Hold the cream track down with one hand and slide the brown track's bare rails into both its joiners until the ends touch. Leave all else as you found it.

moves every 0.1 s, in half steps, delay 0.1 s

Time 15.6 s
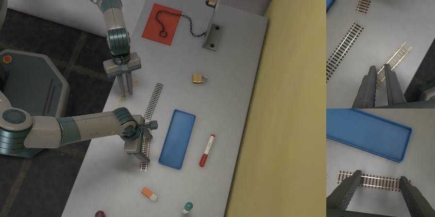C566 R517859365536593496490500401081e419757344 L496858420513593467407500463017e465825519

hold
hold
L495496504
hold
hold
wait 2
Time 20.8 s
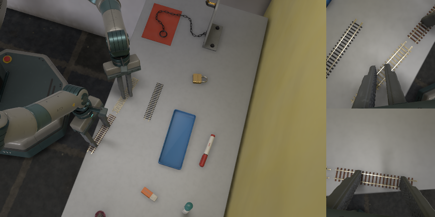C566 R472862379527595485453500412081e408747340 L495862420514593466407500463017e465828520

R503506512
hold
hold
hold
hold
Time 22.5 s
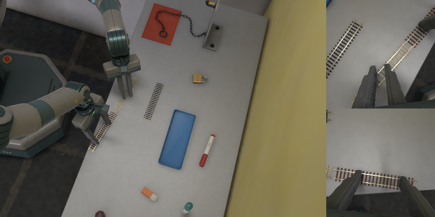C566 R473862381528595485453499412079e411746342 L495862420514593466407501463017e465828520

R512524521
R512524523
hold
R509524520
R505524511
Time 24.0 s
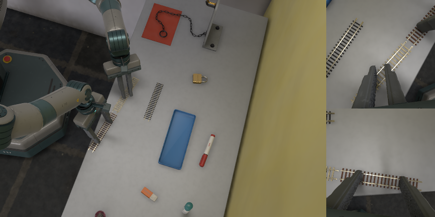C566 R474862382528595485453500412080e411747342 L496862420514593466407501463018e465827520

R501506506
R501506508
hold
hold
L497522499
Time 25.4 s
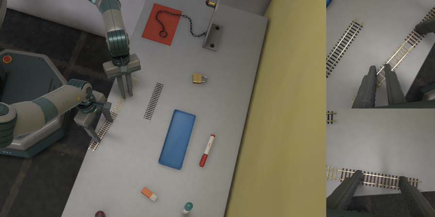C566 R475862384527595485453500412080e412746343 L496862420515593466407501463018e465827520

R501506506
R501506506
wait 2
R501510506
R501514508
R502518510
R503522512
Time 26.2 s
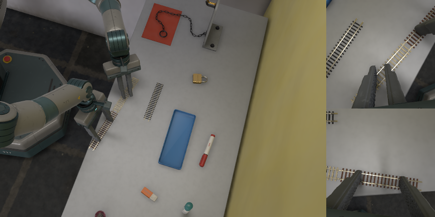C566 R475862384528595485453500412080e413746344 L496862420515593466407501463018e465827520

R506522515
R507522516
R509522520 L496522500
R509522520
hold
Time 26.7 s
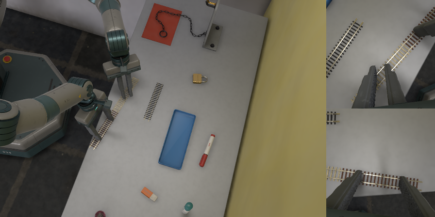C566 R476862385528595484453499412078e415746345 L496862420515593466407501463018e465828520

hold
hold
R503510507
R500496500500500500500 L496518500
R497478499 L496502500
R495454498498500501500e479476496 L495478502
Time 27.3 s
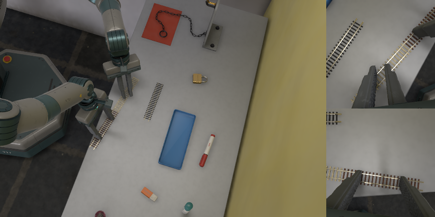C566 R476862386527595485453500412081e414745345 L496862420514593466407501463018e465828521

R487418501e463458495 L489440509
R475394507e448446492 L482404514500500500540
R461388511 L471386524500500500540
R454398514 L465398531500500500540
R454422516 L467422534500500500513e517458519
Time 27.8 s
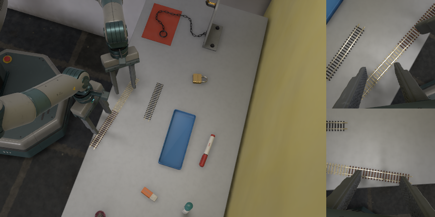C566 R472844387528595485453500412081e404735344 L492846423514593466407500463061e468820521

R461446515 L471446533e517458529
R472468510 L479468522e513468525
L487484515
hold
hold
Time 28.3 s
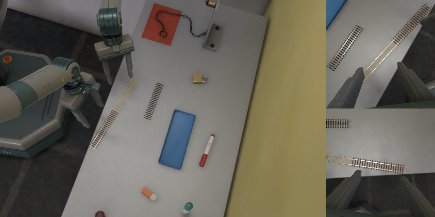C566 R466837388527595485453499412081e399731343 L488839427514593466407500463071e470815525

hold
hold
L498498501
hold
hold
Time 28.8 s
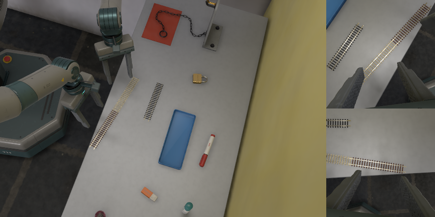C566 R466837388527595485453499412081e399731343 L488839427514593466407500463071e470814525

hold
hold
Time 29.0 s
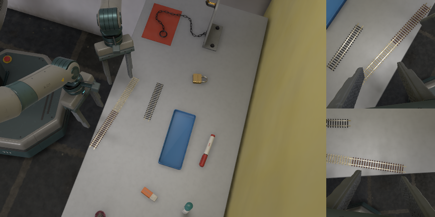C566 R466837388527595485453499412081e399731343 L488839427514593466407500463071e470814525

R497498503
hold
hold
R497498503
done
